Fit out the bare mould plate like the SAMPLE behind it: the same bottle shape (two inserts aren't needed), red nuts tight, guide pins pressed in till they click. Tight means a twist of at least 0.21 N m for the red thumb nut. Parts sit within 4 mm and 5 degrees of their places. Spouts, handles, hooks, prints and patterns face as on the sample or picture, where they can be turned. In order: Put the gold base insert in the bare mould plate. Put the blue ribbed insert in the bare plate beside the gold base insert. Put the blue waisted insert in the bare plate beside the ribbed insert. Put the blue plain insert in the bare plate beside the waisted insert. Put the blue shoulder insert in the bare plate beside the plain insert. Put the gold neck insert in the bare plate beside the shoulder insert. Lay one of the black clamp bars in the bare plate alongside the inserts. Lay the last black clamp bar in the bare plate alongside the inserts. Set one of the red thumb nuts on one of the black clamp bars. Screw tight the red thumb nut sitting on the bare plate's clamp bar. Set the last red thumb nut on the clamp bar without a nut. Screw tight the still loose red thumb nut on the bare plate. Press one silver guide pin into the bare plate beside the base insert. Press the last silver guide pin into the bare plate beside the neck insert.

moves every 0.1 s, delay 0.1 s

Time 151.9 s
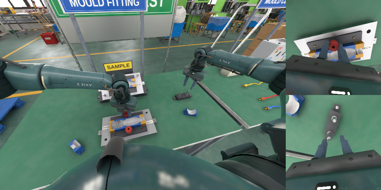C546 R575603369500600500430500572039e609541303 L476611320499600500598501478027e412530292 E486546

L501500500500541500500
L501500500500554500500
L500500500501557500500
L501500500501557500500
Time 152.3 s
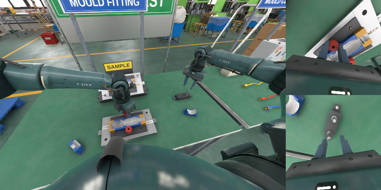C546 R575603369500600500430500572039e609541303 L476611320500600500560500420027e412530292 E486546

L501500500501557500500
L501500500501557500500e500500500
L501500500501556500500
L501500500501556500500
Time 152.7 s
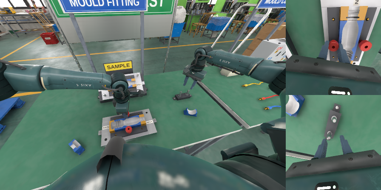C546 R575603369500600500430500572039e609541303 L476611320500600500480500402027e411531292 E486546

L501500500501556500500
L501500500501557500500
L501500500501556500500
L501500500501544500500
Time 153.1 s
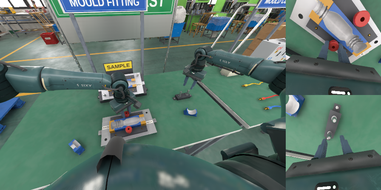C546 R575603369500600500430500572039e609541303 L476611320500600499414500449027e411533292 E486546

L501500499501530500500
L501500499501523500500e501496500
L501500499501522500500
L501500499501522500500
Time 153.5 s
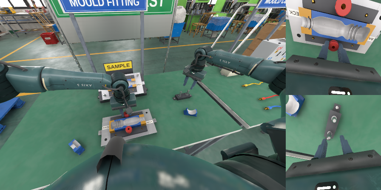C546 R575603369500600500430500572039e609541303 L476611320500600499401500486027e411532292 E486546

L501500499500521500500
L501500499500517500500
L500500500500499500500
L500500500500493500500
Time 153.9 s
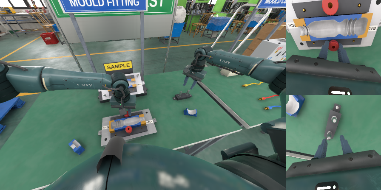C546 R575602369500600500430500572039e609541303 L476611320500600499400500503027e411532292 E486546

hold
hold
hold
R504507495
R507515492501500500489
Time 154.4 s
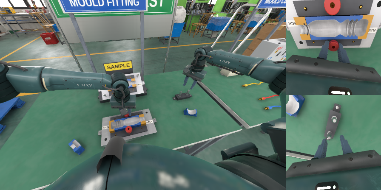C546 R575603369500600500430500572039e609541302 L476611320500600499400500500027e411532292 E486546

R507521493
R505522495
R502519498
R501514499500500500472
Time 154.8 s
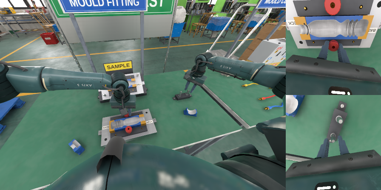C546 R578611366501600501430500572028e611544300 L476611320500600499400500500027e411532292 E486546

R500507500
hold
hold
hold
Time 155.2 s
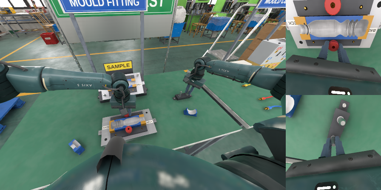C546 R578614366501600501430500572013e611544301 L476611320500600499400500500027e411532292 E486546

hold
L500500500500499500512
hold
hold
hold
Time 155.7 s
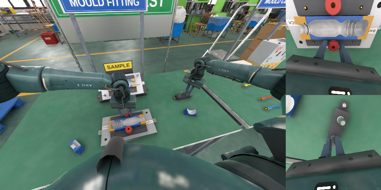C546 R578614366501600501430500572013e611544301 L476611320500600499400500499039e411532292 E486546

R500494500 L500495500
R500485500 L499487499
R495474496 L491480495500499500500
R487465489 L479478490500496500500
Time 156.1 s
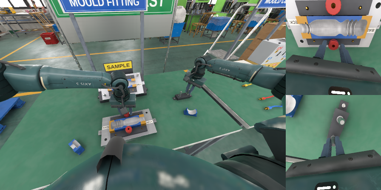C546 R578610366501600501430500572013e611543300 L476607320500600499400500499039e409530290 E486546

R475466480 L466481485500492500500
R463475470 L456490480500489500500
R456483465 L451497477500487500500e457493467
R454486464 L450498477500487500500e459494463
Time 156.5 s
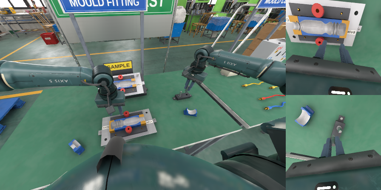C546 R565597356501600502430500572013e613540299 L460601313500600500401500486039e393526279 E486546

R452489463e492495510 L450498477499486500500
R450491464499500501500e487495515 L450498477499485500500
R450494466e481497519 L450498477499485500500
R449497468e475499523 L449498477500486501500
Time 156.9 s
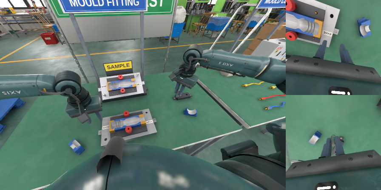C546 R544593341501600502430499572013e607538305 L439599303501600500406501465039e376525260 E486546

R448499469499500500500e468500527 L449498477500486501500
R447500470e464500528 L450498476499486500500
R447501470e459500527 L453498478499488500500
R447502470499501501500 L457498480500490501500
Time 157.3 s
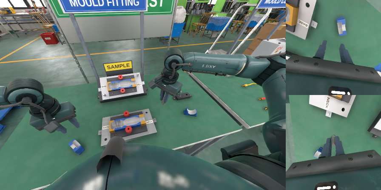C546 R521592328501600501430500572013e592538316 L417599292501600500416501446039e367529235 E486546

R448502470 L465498484500493501500
R448501471 L474499488500495501500
R448501471500500500500 L484499493
R448502471 L494500497500499500500
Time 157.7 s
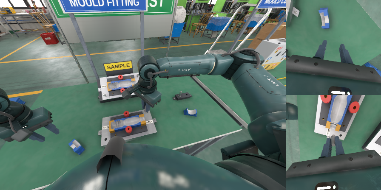C546 R498593315501600501431500572013e568539325 L404598286501600500422500438039e365533222 E486546

R448502471 L499500500
R447501471
R447501471e441498496
R447502470
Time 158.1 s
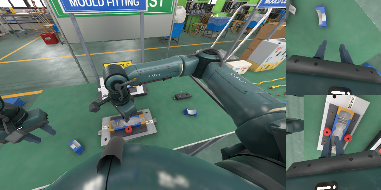C546 R478594304501600501431500572013e548540326 L403598285501600500422501438039e365533221 E486546

R454508474
R465519480
R478525488
R491524495
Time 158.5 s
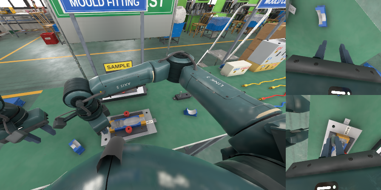C546 R457599293501600501431500572013e524543320 L403598286501600500422501438039e365533222 E486546

R499517499
R501508501
hold
hold
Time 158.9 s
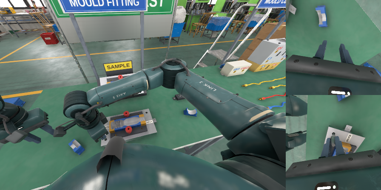C546 R456606292500600501431500572013e524545320 L403598285501600500422501438039e365533222 E486546

R500500500
R500502500
R499506500
R499508500
R500507500
